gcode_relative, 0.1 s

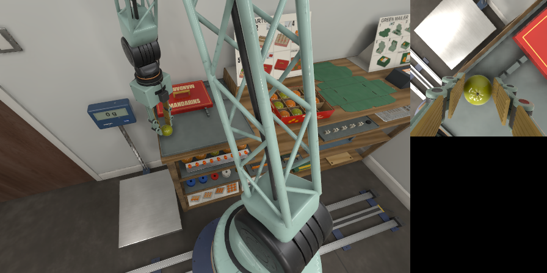R 583 64 56, 0 0 -100, 42 -91 0, 51. Camera 44 171 640, 53 -32 -79, -52 -86 0

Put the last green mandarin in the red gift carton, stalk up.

G91 G1 X-0.1 Y0.0 Z4.2 A0.0 B0.0 C0.0 S49.0
